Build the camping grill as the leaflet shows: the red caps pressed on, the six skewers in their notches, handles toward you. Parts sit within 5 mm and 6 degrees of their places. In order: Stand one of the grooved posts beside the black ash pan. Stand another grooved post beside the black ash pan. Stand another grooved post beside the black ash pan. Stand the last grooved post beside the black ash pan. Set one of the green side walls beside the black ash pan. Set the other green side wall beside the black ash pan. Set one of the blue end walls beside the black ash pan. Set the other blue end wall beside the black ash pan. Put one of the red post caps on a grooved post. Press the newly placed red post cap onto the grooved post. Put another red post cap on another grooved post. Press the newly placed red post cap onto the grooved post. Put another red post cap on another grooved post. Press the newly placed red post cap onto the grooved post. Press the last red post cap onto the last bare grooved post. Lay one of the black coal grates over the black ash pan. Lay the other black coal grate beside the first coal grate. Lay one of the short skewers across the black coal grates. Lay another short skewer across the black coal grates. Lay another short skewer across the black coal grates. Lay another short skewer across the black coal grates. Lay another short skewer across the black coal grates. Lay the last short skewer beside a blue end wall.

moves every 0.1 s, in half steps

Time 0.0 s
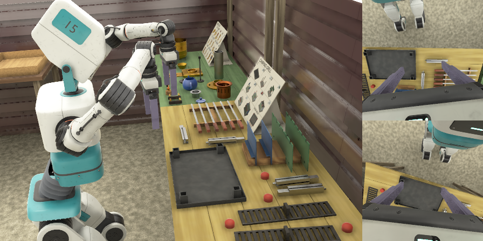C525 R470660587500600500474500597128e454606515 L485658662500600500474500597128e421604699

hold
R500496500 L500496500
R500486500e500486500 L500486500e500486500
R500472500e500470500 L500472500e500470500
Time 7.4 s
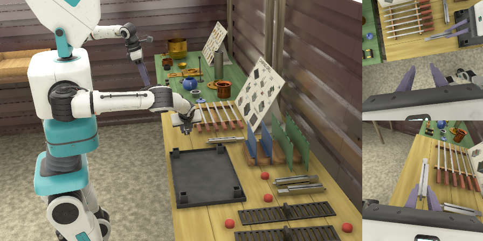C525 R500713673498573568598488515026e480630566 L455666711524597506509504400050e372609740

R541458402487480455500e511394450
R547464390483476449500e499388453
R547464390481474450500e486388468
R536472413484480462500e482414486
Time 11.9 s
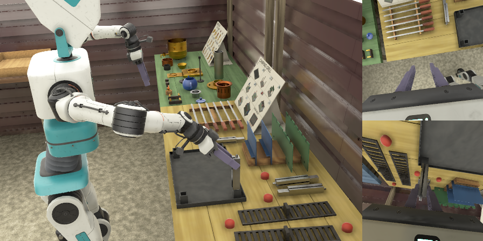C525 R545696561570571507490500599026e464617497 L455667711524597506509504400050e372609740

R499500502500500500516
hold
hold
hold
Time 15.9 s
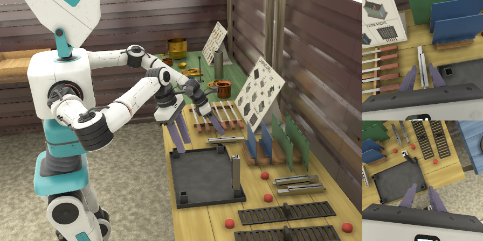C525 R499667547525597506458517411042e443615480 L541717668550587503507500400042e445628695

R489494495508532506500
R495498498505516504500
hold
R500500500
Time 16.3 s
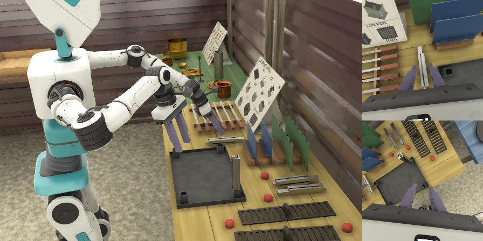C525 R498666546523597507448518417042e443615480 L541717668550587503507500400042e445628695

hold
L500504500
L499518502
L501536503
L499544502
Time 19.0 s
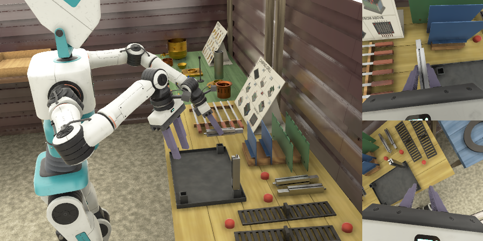C525 R497662527524597507448519417042e429622474 L538714660548588496515487402026e445626697

R499498469 L460472393449468510500
L456472387447466516500
L454470381448468519500
L454470381449468521500e502504496
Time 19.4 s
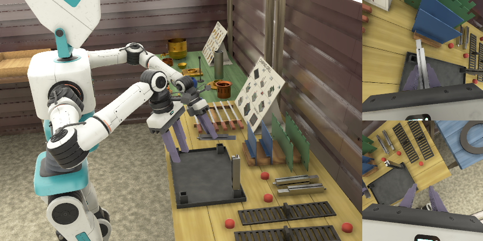C525 R497662523524597507448518417042e427623473 L528708635542586473542455421026e444626698

L454468381447468525500e503506493
L453468383450470528500
L455468384451470531500
L453468383452470534500
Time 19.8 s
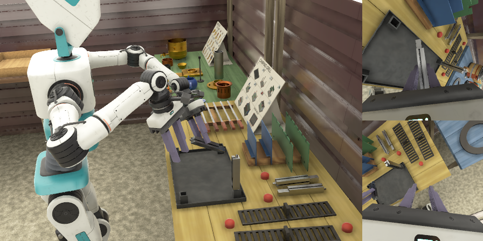C525 R497662523524597507448518417042e427622473 L518701609533580450569443455026e445628696

L453466383454474539500
R498500499 L453466385455476541500
L453466385459476543500
L452466387461478544500
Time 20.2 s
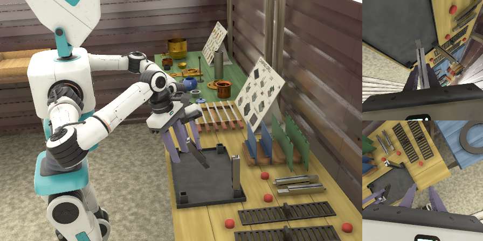C525 R497662523524597507448518417042e427622473 L507694583522568430591459489026e447634688

R500500500 L455466390463480545500
L458470398464482546500
L465482417472488538500
L475498438481492529500
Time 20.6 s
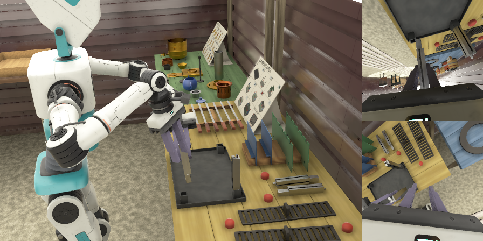C525 R497662523524597507448518417042e427622473 L498688560511554416599491508026e448641678

L485518465488496517500
L493532486495498507500
L499524497
hold
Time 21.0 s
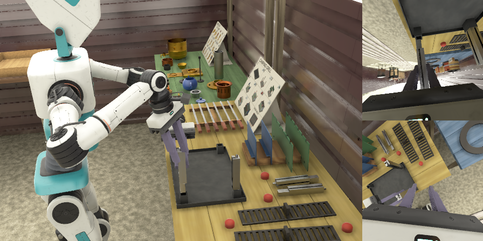C525 R497662523524597507448518417042e427622473 L496693555509550414599500510026e447648674

hold
hold
L499502502
L500504500
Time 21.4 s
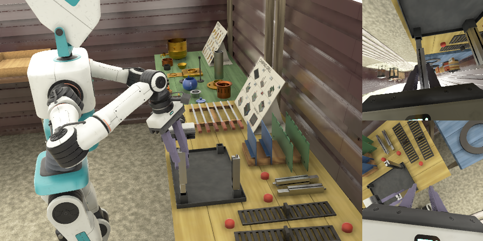C525 R497662523524597507448518417042e427622473 L496693556509550414599500510026e447647674

L500508500
L500508500
L500508500
L500508500
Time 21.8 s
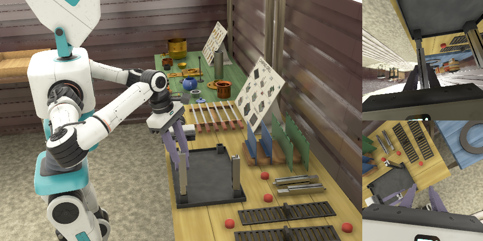C525 R497662523524597507448518417042e427622473 L496695556509550414599500510026e447649674

L500508500
L500508500
L500506500
hold
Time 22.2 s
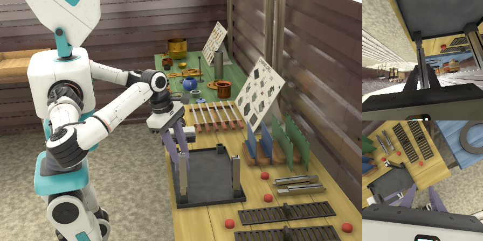C525 R497662523524597507448518417042e427622473 L496697556509550414599500510026e446650673

hold
hold
L500516500
L500532500
L499536502498500499500
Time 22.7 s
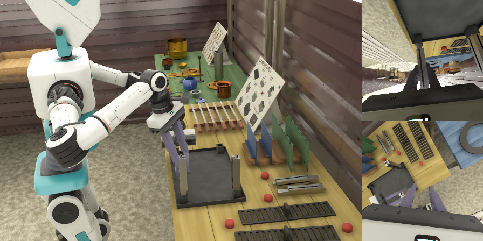C525 R497662523524597507448518417042e427622473 L496701555509550414599500510026e445653672

L499530502
L500518500
hold
hold
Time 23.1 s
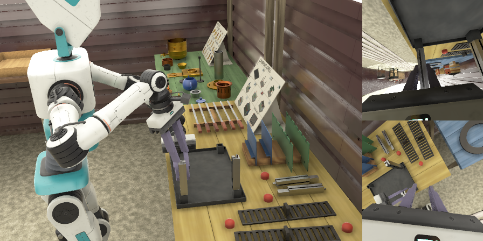C525 R497662523524597507448518417042e427622473 L496705556509550414599500510026e444656671

hold
L500500500500500500516
hold
hold
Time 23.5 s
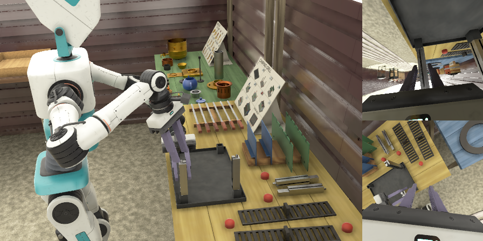C525 R497662523524597507448518417042e427622473 L496705555509550414599500510042e444655671

hold
R498500499 L500498504
R490494493500500504500 L498480523
R478492486500500511500 L495460546501500498500
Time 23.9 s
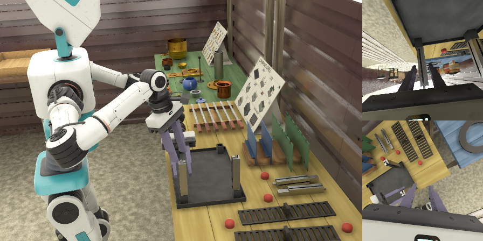C525 R495661522521598507447517417042e427622473 L496702559509550414599499510042e445654674

R456508476502498521500 L488454567506504492500
R435530464501496531500e479518497 L482456584513510482500
R425540456502498536500e476522496 L475466601521520468500
R427540457502498536500 L468476613528528456500
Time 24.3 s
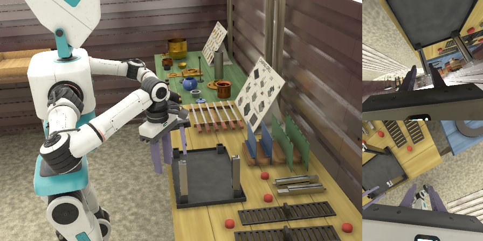C525 R481668514498600509446506416042e422626472 L491693579511558419598479499042e444643693

R443530466502498529500 L464478620533534451500
R460520476502498521500 L465480622535538450500
R482510487 L465480622536540453500
R495502498 L465480624537542455500
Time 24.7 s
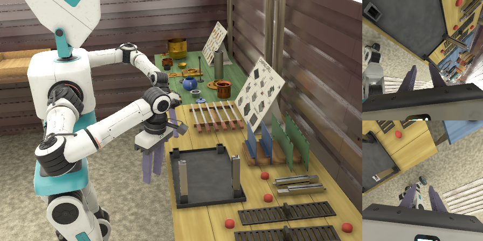C525 R474672509486598510447501415042e419627471 L484688606516573433579450464042e435629712

L464478626538544458500
L465478624539546462500
L466478625540548465500
L466476625540548465500e427462551
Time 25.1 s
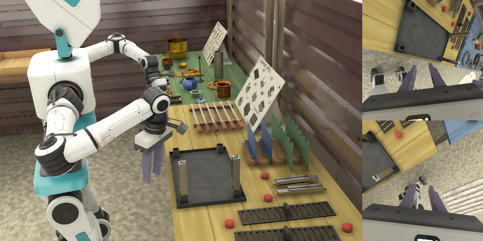C525 R474672509486598510447501415042e419627471 L476683634519584450544447428042e421620726

L464476626540550470500e426464544
L464476626542552475500
L466476627543554477500
L466476627542556479500
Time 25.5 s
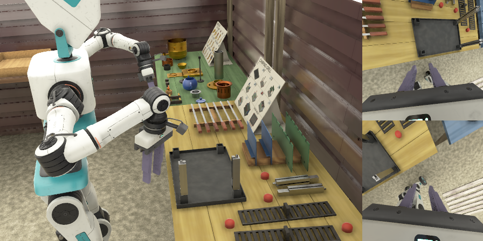C525 R474672509486598510447501415042e419627471 L468677661522593469501468405042e404614735

L465476629543556482500
L463474628543556486500
L465474629543556491500e427496516
L466474627543556493500e432498509
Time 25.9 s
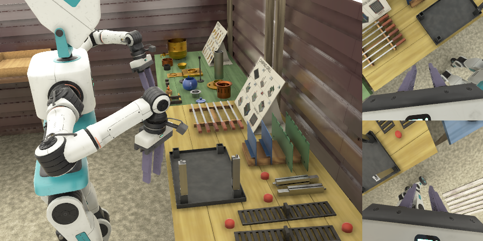C525 R474671509486599510447501415042e419627471 L461671689524597490459500409042e386614740

L468474617539552496500
L470478603535546500500
L479484578528534501500
L488490552519522502500
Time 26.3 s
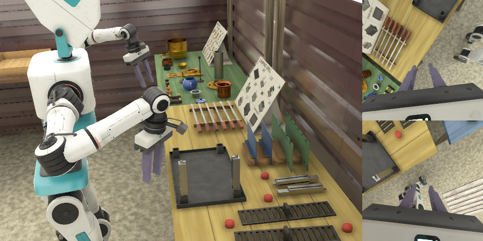C525 R474672509486599510447501415042e419627471 L455667709524597504433520428042e374616741

L493494525510510502500
hold
L499500502502500501500
hold
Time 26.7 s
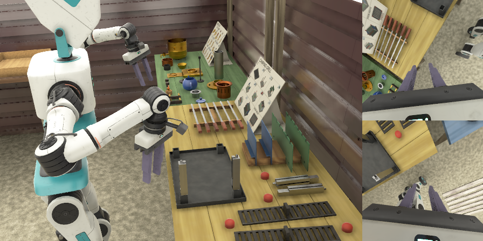C525 R474672509486599510447500415042e419627471 L454666711524597506431521431042e373616741

B500500499
B500500492
B500500479
L503500499 B500500465
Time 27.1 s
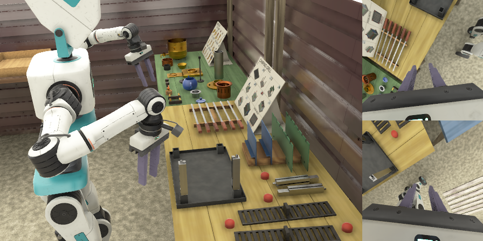C525 R469671505486599510443500418042e415627470 L459666708524597505428521434042e377616741

R499502497 L503500497 B500500452
B500500442
R498500499 B500500435
B500500431
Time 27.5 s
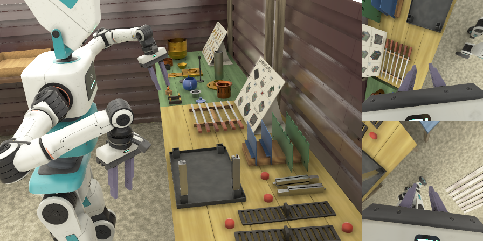C525 R450672490488599513429501430042e391627466 L477667690524597501417521448042e402616739

B500500429
L501500498 B500500432
R500500500499500502500 B500500438
B500500447
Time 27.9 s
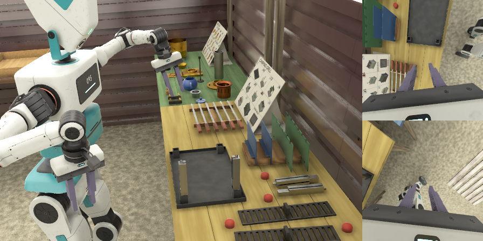C525 R425672477491598515416500446042e362627466 L493667668524597496408521466042e430616731

L499500502 B500500458
B500500471
R502500501 L499500502 B500500485
R504500502 L498500504 B504500496
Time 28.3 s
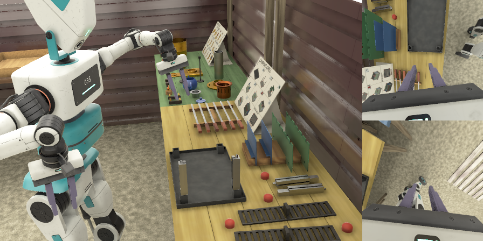C525 R416672474492598515412500452042e350627468 L498666659524597494406521473042e442616725

B515500501
B530500501
B544500500
B553500500
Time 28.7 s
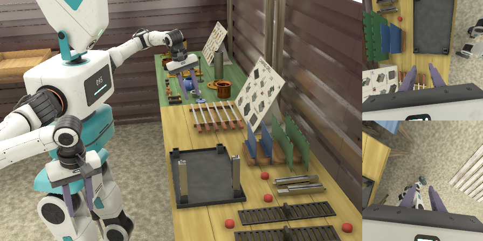C525 R427672472492599515412500452042e362627465 L509666657524597494406522473042e453616723

B557500500
B556500500
B552500500
B544500500
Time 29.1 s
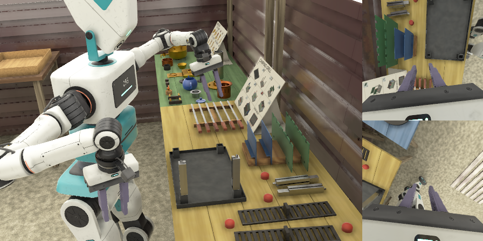C525 R455672465491598515412500452042e386627458 L536667650524597494406521473042e477616717

B532500500
L497498501 B517500500
B504500502
B499500507
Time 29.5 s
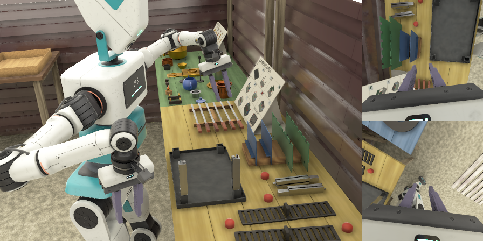C525 R461672463491598515413500451042e395627456 L542667649524597494406521472042e486616714

B499500515
B500500524
B500500533
L499500502 B500500541
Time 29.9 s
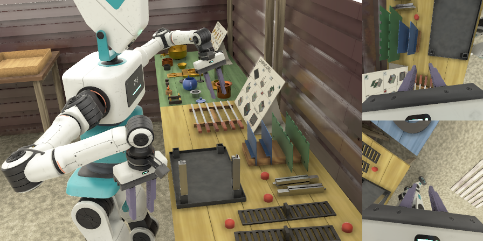C525 R472672467490598514417500444042e404627455 L536666659524597496409521465042e477616719

B500500548
R502500501 L499500502 B501500554
B501500560
R502500501 B500500566
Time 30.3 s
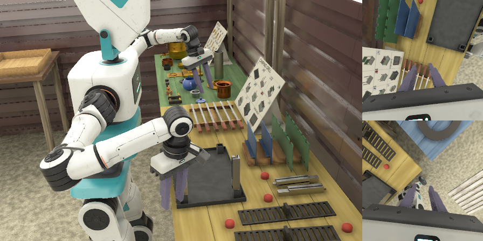C525 R493672478488598512428500431042e428627454 L523666678525597501417521449042e455616726

B500500570
B500500574
L500500500 B500500577
B500500578
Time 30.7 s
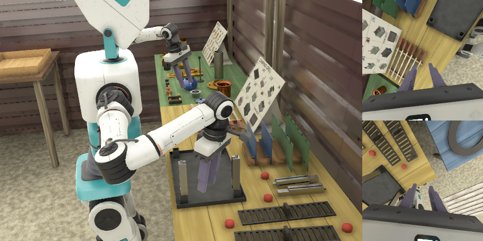C525 R518672498485598509446500416042e459627458 L499666699524597506431521431042e423616730

B500500579
R500500500 B500500579
B500500578
B500500577
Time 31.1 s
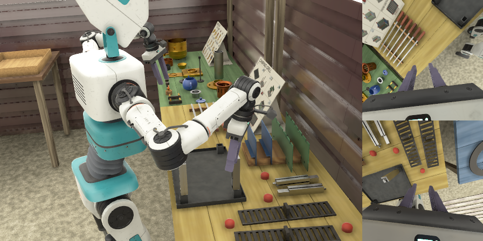C525 R538672524483598505468500405042e491627472 L471666715522597512450521416042e389616726

B500500574
B500500570
B500500565
B500500560
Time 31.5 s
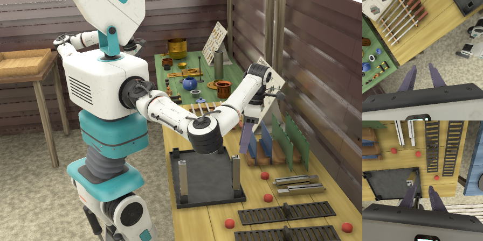C525 R549672550482598501489500401042e515627490 L443666722519597516469521407042e360616715

B500500554
B500500547
B500500539
R499500497 L502500501 B500500532
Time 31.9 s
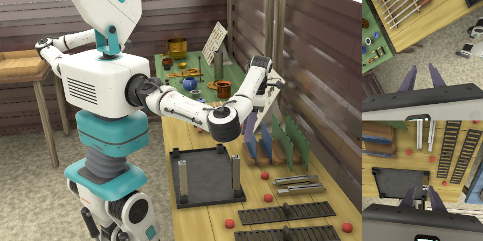C525 R554672568483598499503499400042e529627505 L425666724516597519482521404042e342616705

B500500524
B500500515
R501500498 L503500499 B500500506
hold
